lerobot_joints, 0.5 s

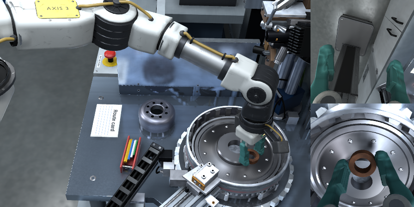R joints 59 98 -78 54 -94 -68 28, 63 -737 116, -11 -9 -99, -64 77 0, 34. L joints -26 24 3 111 -1 45 29, 403 -7 274, 0 0 -100, 0 -100 0, 72. Torso joints 880. Camera -452 -528 785, 71 2 -71, 3 -100 1
{"right_j1.pos": 58.5, "right_j2.pos": 98.0, "right_j3.pos": -78.2, "right_j4.pos": 53.7, "right_j5.pos": -94.4, "right_j6.pos": -68.4, "right_j7.pos": 28.3, "right_grip.pos": 48, "left_j1.pos": -25.8, "left_j2.pos": 23.8, "left_j3.pos": 2.6, "left_j4.pos": 110.9, "left_j5.pos": -1.4, "left_j6.pos": 45.5, "left_j7.pos": 29.2, "left_grip.pos": 100, "t1.pos": 879.9}

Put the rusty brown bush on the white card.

{"right_j1.pos": 39.6, "right_j2.pos": 95.2, "right_j3.pos": -76.8, "right_j4.pos": 80.7, "right_j5.pos": -89.6, "right_j6.pos": -68.2, "right_j7.pos": 19.6, "right_grip.pos": 28, "left_j1.pos": -25.8, "left_j2.pos": 24.1, "left_j3.pos": 2.6, "left_j4.pos": 111.0, "left_j5.pos": -1.4, "left_j6.pos": 45.0, "left_j7.pos": 29.2, "left_grip.pos": 100, "t1.pos": 882.5}
